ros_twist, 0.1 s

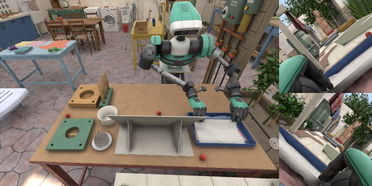R 683 54 59, 53 11 -84, 82 19 54, 0, tips 15 36 125, 21 49 125, 4 50 127, -13 47 122, -28 49 109. L 682 242 61, 54 -8 -84, -83 14 -54, 0, tips 17 -34 124, 21 -47 125, 4 -46 125, -12 -47 122, -28 -49 110. Base. Camera 1206 -271 696, -77 -6 -63, -5 100 -3

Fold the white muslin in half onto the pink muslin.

right_twist: {linear: {x: -0.025, y: 0.001, z: -0.033}, angular: {x: 0.00, y: 0.00, z: 0.00}}
right_gripper: {position: 0.000}
right_thumb: {thumb_x: 0.000, thumb_y: 0.000, thumb_z: 0.000}
right_index: {index_x: 0.000, index_y: 0.000, index_z: 0.000}
right_middle: {middle_x: 0.000, middle_y: 0.000, middle_z: 0.000}
right_ring: {ring_x: 0.000, ring_y: 0.000, ring_z: 0.000}
right_little: {little_x: 0.000, little_y: 0.000, little_z: 0.000}
left_twist: {linear: {x: -0.027, y: -0.003, z: -0.030}, angular: {x: 0.00, y: 0.00, z: 0.00}}
left_gripper: {position: 0.000}
left_thumb: {thumb_x: 0.000, thumb_y: 0.000, thumb_z: 0.000}
left_index: {index_x: 0.000, index_y: 0.000, index_z: 0.000}
left_middle: {middle_x: 0.000, middle_y: 0.000, middle_z: 0.000}
left_ring: {ring_x: 0.000, ring_y: 0.000, ring_z: 0.000}
left_little: {little_x: 0.000, little_y: 0.000, little_z: 0.000}
cmd_vel: {linear: {x: 0.000, y: 0.000}, angular: {z: 0.00}}
